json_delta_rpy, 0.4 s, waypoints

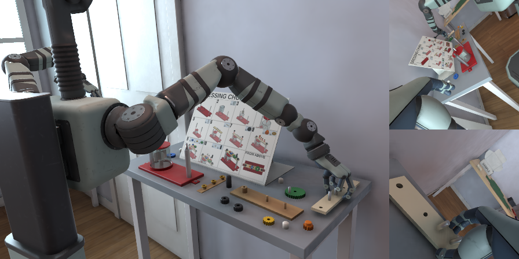R 410 -623 20, 0 0 -100, -25 -97 0, 35, tips 13 16 104, 20 63 105, 5 63 105, -8 35 48. L 420 379 229, -1 -1 -100, -17 98 -1, 81, tips 12 11 103, 20 -90 104, 5 -89 105, -8 -34 55. Base. Camera -477 -715 469, 81 51 -27, 52 -85 -7

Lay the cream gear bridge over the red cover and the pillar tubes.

{"right": {"position": {"x": -0.6, "y": 1.2, "z": 30.4}, "rotation": {"roll": -0.1, "pitch": 0.0, "yaw": 0.0}, "grip": 0.24, "thumb": {"thumb_x": 2.0, "thumb_y": 23.2, "thumb_z": -6.1}, "index": {"index_x": -1.1, "index_y": -11.4, "index_z": -2.1}, "middle": {"middle_x": -0.2, "middle_y": -10.5, "middle_z": -3.0}, "ring": {"ring_x": 0.0, "ring_y": 0.4, "ring_z": -0.5}}, "left": {"position": {"x": -1.1, "y": 1.3, "z": 0.0}, "rotation": {"roll": -0.1, "pitch": -0.1, "yaw": 0.0}, "thumb": {"thumb_x": 0.5, "thumb_y": -0.2, "thumb_z": 0.2}, "index": {"index_x": 0.0, "index_y": -0.7, "index_z": 0.3}, "middle": {"middle_x": -0.1, "middle_y": -0.3, "middle_z": 0.0}, "ring": {"ring_x": 0.0, "ring_y": 0.0, "ring_z": -0.3}}, "base": {"forward": -0.1, "left": -0.1, "turn_left": 0.0}}
